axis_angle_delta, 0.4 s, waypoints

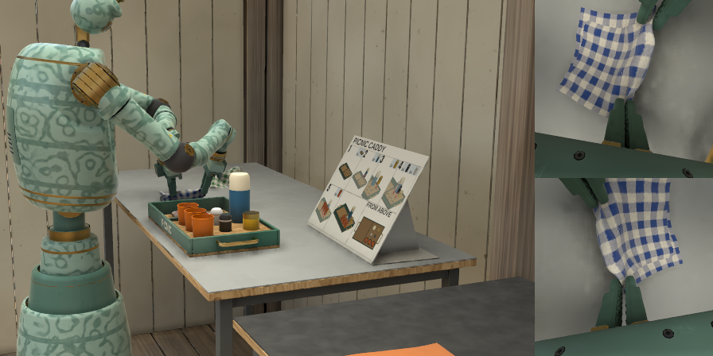R 450 42 49, -20 32 -93, 4 95 32, 6. L 341 39 48, 19 33 -93, 8 -94 -32, 2. Base. Camera -256 -2318 556, 36 91 -19, 93 -37 0

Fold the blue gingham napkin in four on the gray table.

right position: 0.2 -1.9 -1.6; rotation: 0.09 0.11 -0.99 0.5; gripper: 0.8
left position: 0.2 -1.9 -1.7; gripper: 0.1
base: 0.0 0.0 0.0
